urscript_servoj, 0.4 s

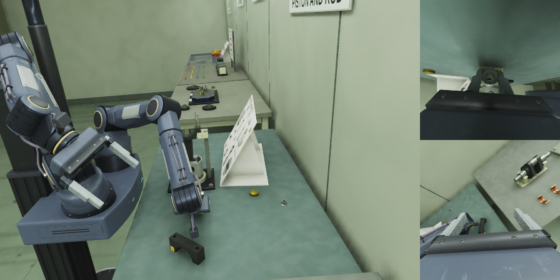R joints 57 -42 -6 136 38 42 126, 254 -398 324, 73 -18 -66, -46 -84 -29, 110. L joints -42 90 16 58 -51 101 -13, 382 -92 29, 0 74 -67, -100 0 -1, 35. Torso joints 494. Base. Camera 472 -968 631, -2 93 -37, 100 -1 -8
servoj([0.9914, -0.7302, -0.0964, 2.3729, 0.6640, 0.7368, 2.1955]) # right
rq_move(0) # right
servoj([-0.7403, 1.5757, 0.2873, 1.0106, -0.8950, 1.7583, -0.2298]) # left
rq_move(173) # left
set_torso([0.494])
set_base([0.000, 0.000, 0.0000])

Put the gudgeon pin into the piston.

servoj([0.9916, -0.7317, -0.0962, 2.3737, 0.6638, 0.7372, 2.1957]) # right
servoj([-0.7404, 1.4985, 0.2935, 1.0738, -0.8792, 1.7784, -0.2274]) # left
rq_move(254) # left
